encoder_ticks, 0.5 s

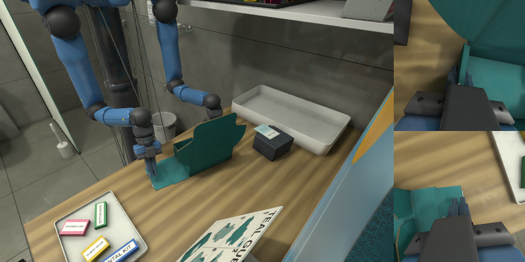R joints -16 -2 114 -16 -89 20, 494 -161 47, 42 -16 -89, -15 -98 10, 7. L joints -3 1 104 3 -74 -5, 555 175 21, 51 -8 -85, -16 -99 0, 15. Torso joints 770. Base. Camera 1010 -358 668, -61 50 -62, 63 77 0
1870,2025,3342,1872,1030,2277,7,2008,2063,3226,2084,1209,1986,15,770,0,0,2048

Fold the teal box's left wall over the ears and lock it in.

1916,2040,3309,1891,981,2230,4,2010,2059,3218,2086,1226,1984,13,770,0,0,2048
